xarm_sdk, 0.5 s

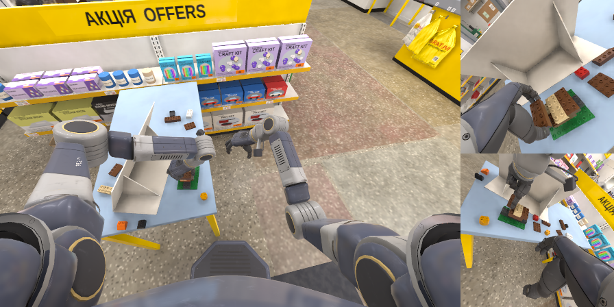R 522 -39 893, 0 0 -100, 34 94 0, 76, tips 15 1 124, 24 92 125, 6 92 125, -10 40 66, -21 39 59. L 437 200 863, -1 0 -100, 0 -100 0, 57, tips 15 -10 125, 23 -82 125, 6 -83 125, -10 -43 56, -22 -42 51. Base. Head 0 56. Camera 105 1 1514, 56 0 -83, 0 -100 0
right.set_servo_cartesian([522.4, -38.7, 893.0, 179.9, 0.2, 159.8])
right.set_gripper_position(669)
right.move_thumb(14.9, 1.4, 124.3)
right.move_index(23.8, 92.1, 125.2)
right.move_middle(6.4, 91.9, 125.1)
right.move_ring(-9.7, 40.2, 65.9)
right.move_little(-21.2, 39.1, 59.2)
left.set_servo_cartesian([437.2, 200.2, 863.0, -179.9, 0.4, -0.1])
left.set_gripper_position(507)
left.move_thumb(14.6, -10.4, 124.5)
left.move_index(23.1, -82.4, 125.5)
left.move_middle(6.3, -82.9, 125.2)
left.move_ring(-9.7, -43.3, 55.7)
left.move_little(-22.0, -41.6, 51.0)
base.move(0.0, 0.0, 0.0)
head.move(0.1, 56.0)

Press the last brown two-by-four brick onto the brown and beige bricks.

right.set_servo_cartesian([522.5, -38.8, 893.0, 180.0, 0.2, 159.8])
right.set_gripper_position(667)
right.move_thumb(15.0, 1.3, 124.3)
right.move_index(23.8, 92.0, 125.2)
right.move_middle(6.4, 92.3, 125.1)
right.move_ring(-9.8, 40.2, 65.2)
right.move_little(-21.0, 39.1, 59.3)
left.set_servo_cartesian([438.2, 204.7, 857.9, -180.3, -0.1, 1.3])
left.set_gripper_position(376)
left.move_thumb(17.0, -49.4, 115.5)
left.move_index(21.4, -61.1, 122.4)
left.move_middle(5.8, -64.0, 120.2)
left.move_ring(-9.8, -42.6, 55.8)
left.move_little(-21.5, -41.2, 51.4)
